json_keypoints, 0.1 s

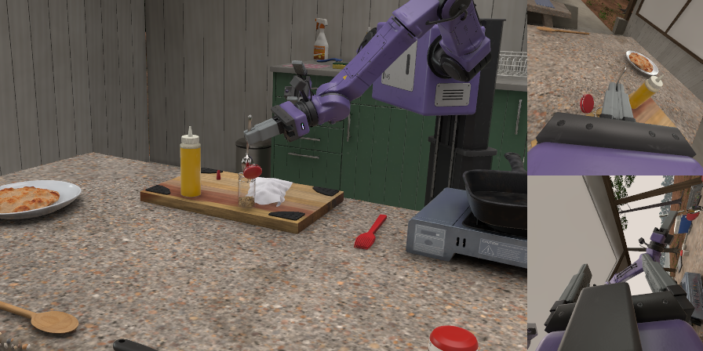R 460 38 278, 45 77 46, 23 40 -89, 94. L 663 343 194, 94 3 -35, 10 -98 19, 2. Camera 991 1612 470, -26 -93 -27, -96 27 2
{"right": {"points": [406.7, -54.3, 222.4, 447.0, 14.7, 328.5, 473.5, 60.4, 227.5]}, "left": {"points": [550.2, 338.9, 236.1, 663.8, 332.1, 196.5, 661.6, 353.3, 192.4]}}

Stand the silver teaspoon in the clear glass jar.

{"right": {"points": [406.7, -54.2, 222.3, 447.0, 14.8, 328.5, 473.5, 60.5, 227.5]}, "left": {"points": [548.8, 337.8, 217.2, 662.3, 331.9, 177.3, 660.1, 351.4, 173.3]}}
